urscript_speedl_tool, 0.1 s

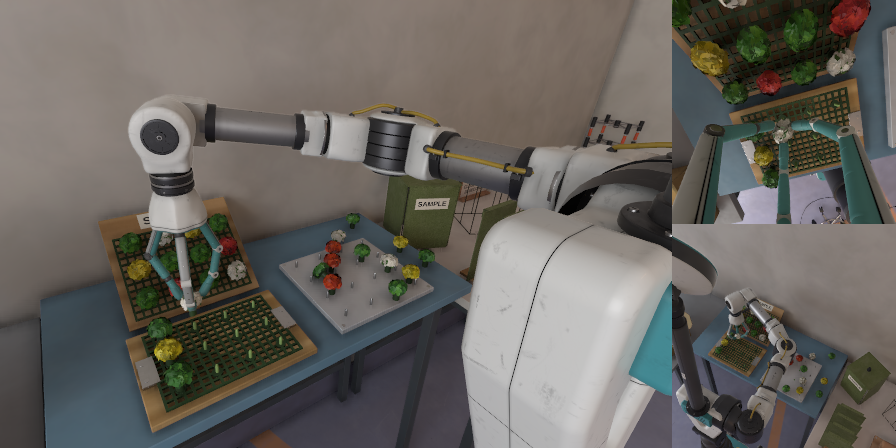R -228 435 524, 1 100 0, 98 -1 -18, 30, tips 0 -22 198, 17 10 199, -20 11 198. Base. Camera 1345, 3 47 88, 100 -6 0

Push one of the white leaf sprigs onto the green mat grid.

speedl(in_tool([-0.002, 0.001, 0.019, 0.00, 0.00, 0.00]), a=5)
rq_move(232)
set_thumb([0.000, 0.000, 0.000])
set_index([0.000, 0.000, 0.000])
set_middle([0.000, 0.000, 0.000])
set_base([0.000, 0.000, 0.00])
